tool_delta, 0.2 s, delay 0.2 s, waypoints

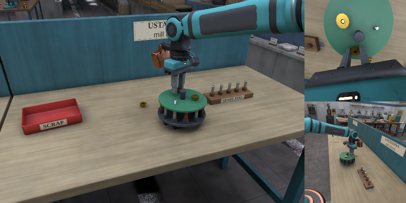R 97 381 796, 0 100 0, -74 0 -67, 25. Base. Camera 1294, 0 48 88, 100 0 0

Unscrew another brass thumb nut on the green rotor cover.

R500500501500500377475 B500500500
